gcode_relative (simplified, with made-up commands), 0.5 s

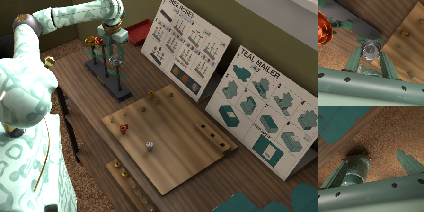R 521 -355 226, 0 0 -100, 0 -100 0, 110. L 331 577 213, 1 1 -100, 71 -70 0, 42. Base. Camera 312 -566 1127, 11 67 -73, 99 -17 -1

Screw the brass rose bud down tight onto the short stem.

T2 G91 G1 X61.4 Y-30.8 Z7.6 A0.0 B0.0 C-18.0 S42.2
